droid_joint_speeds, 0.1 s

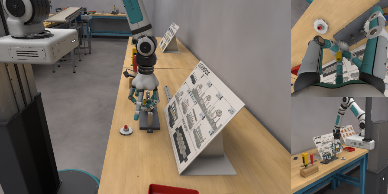R joints 8 39 119 1 22 -11, 495 -60 968, 0 1 -100, 100 3 0, 16, tips 0 -16 133, 99 -32 140, 9 12 132, -10 13 133, -105 -34 136. Torso joints 866. Base. Camera 481 -791 1372, 2 90 -44, 100 -1 3

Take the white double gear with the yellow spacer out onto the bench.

[0.47, 0.26, -0.07, 0.00, -0.19, -0.47, 1.00, 0.000, 0.000, 0.000, 0.000, 0.000, 0.000, 0.000, 0.000, 0.000, 0.000, 0.000, 0.000, 0.000, 0.000, 0.000, 0.000, 0.000, 0.000, 0.00]
